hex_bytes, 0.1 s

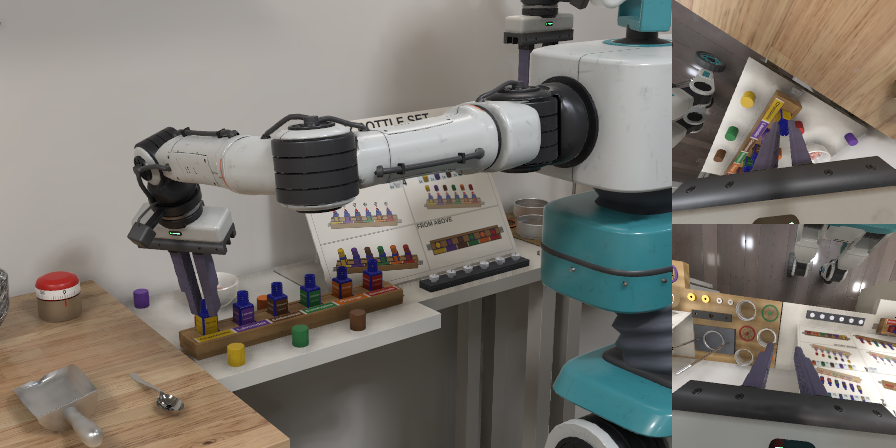R 363 292 1693, 0 100 0, -84 0 -55, 38. L -199 495 1247, 10 93 36, -96 0 27, 16. Base. Camera 554, -1 29 96, 100 2 0

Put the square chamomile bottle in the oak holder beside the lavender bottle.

800800800800800800B40800800800800800800C1B800800800
